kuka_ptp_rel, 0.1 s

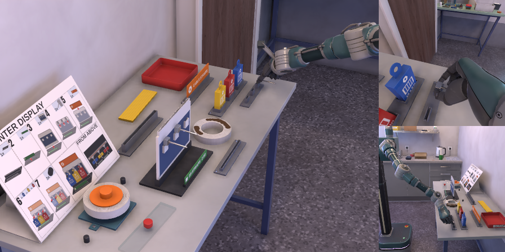R joints 45 51 -69 37 22 -33 133, 597 -644 828, 55 -6 -83, -4 -100 5, 9, tips 15 29 125, 15 63 126, 7 43 74, -10 40 66, -22 39 60. Torso joints 801. Base. Camera 50 1245 1893, 34 -76 -55, -91 -41 0

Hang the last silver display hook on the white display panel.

GRIP(0.0)
SET_thumb({thumb_x 0.0, thumb_y 1.3, thumb_z 0.0})
SET_index({index_x 0.2, index_y -2.5, index_z 0.0})
